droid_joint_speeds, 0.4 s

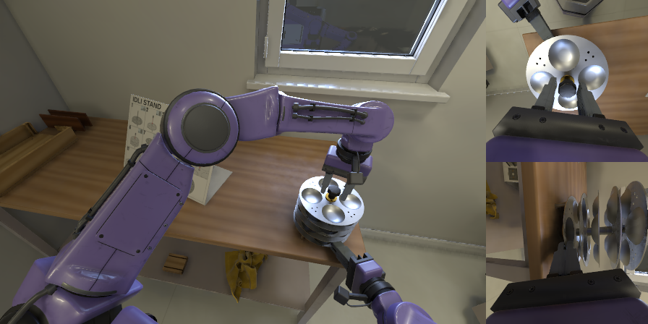R joints 70 62 75 127 -33 35 -3, 492 -74 851, 72 61 -32, 24 21 95, 4. L joints 128 -5 44 63 -6 -89 68, 559 -17 992, 0 0 -100, 2 100 0, 41. Torso joints 689. Base. Head 27 41. Camera 125 38 1413, 67 34 -66, 45 -89 0

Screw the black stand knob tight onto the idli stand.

[0.00, 0.00, 0.00, 0.00, 0.00, 0.00, 0.00, 1.00, 0.00, 0.00, 0.01, 0.00, -0.01, 0.00, -0.03, 0.99, 0.000, 0.000, 0.000, 0.000, 0.00, 0.00]
